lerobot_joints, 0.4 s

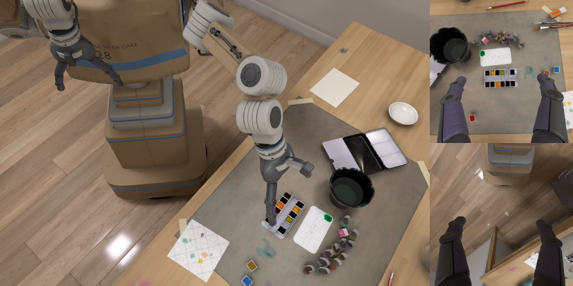R joints 157 -3 -100 85 -83 60 87, 313 -43 202, -1 0 -100, 0 100 0, 126, tips 0 -74 146, 0 74 147. L joints 129 -9 123 47 54 42 -10, 632 418 131, 35 35 -87, 71 -71 -1, 126, tips 0 75 146, 0 -74 147. Torso joints 257. Camera 884 219 802, -52 5 -85, 10 100 0
{"right_j1.pos": 157.1, "right_j2.pos": -3.4, "right_j3.pos": -99.8, "right_j4.pos": 85.1, "right_j5.pos": -82.8, "right_j6.pos": 60.0, "right_j7.pos": 87.0, "right_grip.pos": 100, "right_thumb_x.pos": 0.0, "right_thumb_y.pos": -74.4, "right_thumb_z.pos": 146.1, "right_index_x.pos": 0.0, "right_index_y.pos": 73.6, "right_index_z.pos": 146.7, "left_j1.pos": 128.8, "left_j2.pos": -8.6, "left_j3.pos": 122.6, "left_j4.pos": 47.4, "left_j5.pos": 53.6, "left_j6.pos": 41.7, "left_j7.pos": -10.2, "left_grip.pos": 100, "left_thumb_x.pos": 0.0, "left_thumb_y.pos": 74.6, "left_thumb_z.pos": 146.0, "left_index_x.pos": 0.0, "left_index_y.pos": -74.1, "left_index_z.pos": 146.5, "t1.pos": 256.9}

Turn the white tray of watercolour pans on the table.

{"right_j1.pos": 160.1, "right_j2.pos": -3.1, "right_j3.pos": -98.7, "right_j4.pos": 85.8, "right_j5.pos": -83.5, "right_j6.pos": 60.8, "right_j7.pos": 87.5, "right_grip.pos": 100, "right_thumb_x.pos": 0.0, "right_thumb_y.pos": -74.4, "right_thumb_z.pos": 146.1, "right_index_x.pos": 0.0, "right_index_y.pos": 73.6, "right_index_z.pos": 146.8, "left_j1.pos": 131.6, "left_j2.pos": -10.1, "left_j3.pos": 119.7, "left_j4.pos": 50.0, "left_j5.pos": 56.3, "left_j6.pos": 39.5, "left_j7.pos": -9.5, "left_grip.pos": 100, "left_thumb_x.pos": 0.0, "left_thumb_y.pos": 74.6, "left_thumb_z.pos": 146.0, "left_index_x.pos": 0.0, "left_index_y.pos": -74.1, "left_index_z.pos": 146.5, "t1.pos": 215.0}
